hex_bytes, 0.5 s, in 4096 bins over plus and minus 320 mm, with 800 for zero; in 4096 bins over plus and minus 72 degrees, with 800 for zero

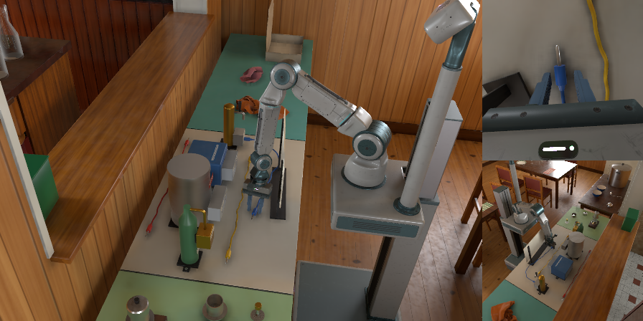R 89 1286 1397, -8 98 -20, -95 -1 32, 35. Base. Camera 2045, 2 60 80, 100 -3 0

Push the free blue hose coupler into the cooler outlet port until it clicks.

8017FF807800800800FEC800800800
